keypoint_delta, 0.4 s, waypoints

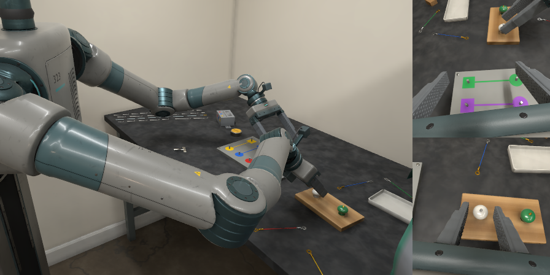R 351 564 840, 62 72 31, 45 0 -89, 47. L 293 517 1037, 51 64 -57, -75 1 -66, 124. Base. Camera 617, 1 43 90, 100 -3 0

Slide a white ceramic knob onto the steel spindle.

R470431485487499526512500476 L500500500 B500500500
